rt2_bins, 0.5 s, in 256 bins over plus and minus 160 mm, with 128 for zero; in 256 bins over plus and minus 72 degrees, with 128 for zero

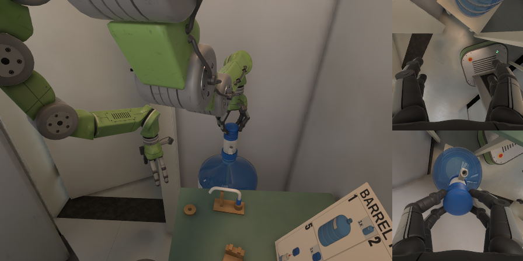R 583 7 151, 0 2 -100, -86 51 1, 40, tips 19 -27 146, 18 29 146, -18 30 147, -18 -28 146. L 330 198 -24, 0 0 -100, -32 -95 0, 126, tips 18 74 147, 18 -74 147, -18 -74 147, -18 74 147. Base. Camera -76 -430 636, 61 58 -54, 69 -73 -1

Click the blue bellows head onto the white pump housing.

0 128 128 128 128 128 128 120 127 117 129 128 140 128 128 138 128 128 116 128 128 128 128 128 128 128 0 128 128 128 128 128 128 128 128 128 128 128 128 128 128 128
